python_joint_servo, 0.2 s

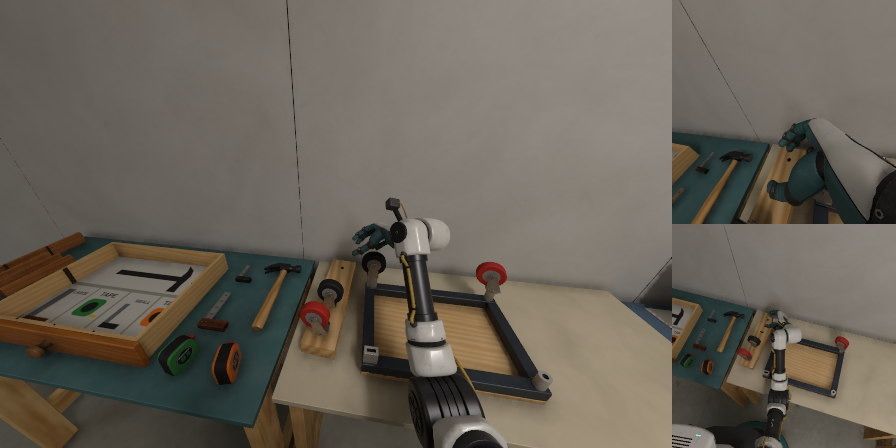R joints 55 6 89 31 -82 43, 700 -149 202, 20 74 -64, 96 -26 0, 52, tips 15 13 124, 24 80 125, 6 81 125, -10 40 66, -21 39 60. Torso joints 248. Base. Camera 148 -14 572, 88 -11 -47, -12 -99 1
arm.servo_j([0.957, 0.098, 1.555, 0.550, -1.436, 0.749])
arm.gripper.move(0.052)
arm.move_thumb(0.015, 0.013, 0.124)
arm.move_index(0.024, 0.080, 0.125)
arm.move_middle(0.006, 0.081, 0.125)
arm.move_ring(-0.010, 0.040, 0.066)
arm.move_little(-0.021, 0.039, 0.060)
torso.move(0.248)
base.move(0.000, 0.000, 0.000)

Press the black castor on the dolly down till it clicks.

arm.servo_j([0.939, 0.086, 1.554, 0.540, -1.411, 0.742])
arm.gripper.move(0.053)
arm.move_index(0.024, 0.081, 0.125)
base.move(0.000, 0.000, 0.001)
